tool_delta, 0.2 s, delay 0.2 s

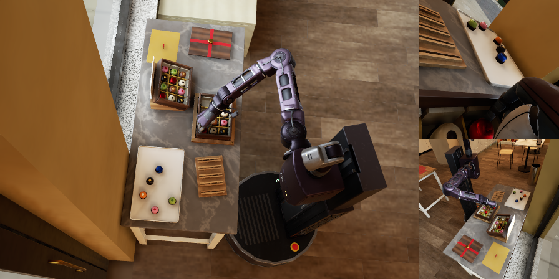R 116 1830 703, -9 99 -10, -75 -14 -65, 14, tips 13 22 104, 13 60 105, 6 37 58, -8 34 52, -18 32 47. Base. Camera 2683, 7 94 34, 100 -8 0

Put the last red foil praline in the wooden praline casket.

R500499497500500500512t500488500i501502500m500500501r500500501l500500500 B500500500
